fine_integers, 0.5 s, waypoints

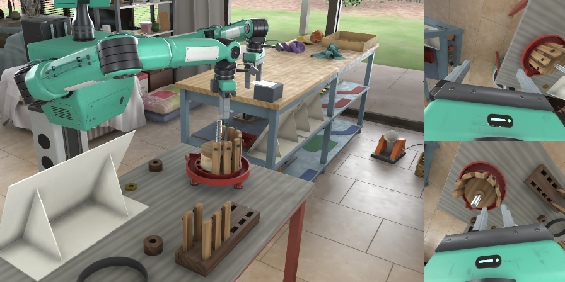R 584 44 285, 0 1 -100, 64 -77 -1, 32. L 559 378 304, 0 -1 -100, 0 -100 1, 110. Base. Camera 1111 -1149 768, -39 82 -41, 90 44 2
58408,4379,28478,-29465,-10667,-9,3200,55917,37754,30385,31315,5,38,11000,0,0,0

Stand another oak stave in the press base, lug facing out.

66554,-12088,23558,-26783,-16270,31,3200,55887,37739,30404,31319,2,49,11000,-4,6,-5
